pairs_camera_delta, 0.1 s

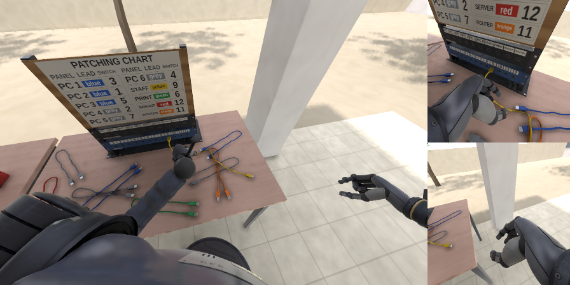R 443 153 485, -58 28 77, 45 -68 58, 17, tips 15 25 124, 15 69 126, 6 43 74, -10 40 66, -22 39 60. L -111 38 686, 35 4 94, 85 41 -34, 18, tips 15 -24 124, 15 -70 125, 6 -43 74, -10 -40 66, -22 -39 59. Base. Head 18 50. Camera 1461, 0 -65 -76

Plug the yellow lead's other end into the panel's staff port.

R: position x=+0 y=+0 z=+0 thumb thumb_x=+0 thumb_y=+0 thumb_z=+0 index index_x=+0 index_y=+0 index_z=+0 middle middle_x=+0 middle_y=+0 middle_z=+0 ring ring_x=+0 ring_y=+0 ring_z=+0 little little_x=+0 little_y=+0 little_z=+0 | L: position x=+29 y=+9 z=-4 rotation rx=+0.0 ry=+6.5 rz=+6.9 grip=-1 thumb thumb_x=+0 thumb_y=+0 thumb_z=+0 index index_x=+0 index_y=+1 index_z=+0 middle middle_x=+0 middle_y=+0 middle_z=-1 ring ring_x=+0 ring_y=+0 ring_z=+0 little little_x=+0 little_y=-1 little_z=+0 | base forward=+0 left=+0 turn_left=+0.0
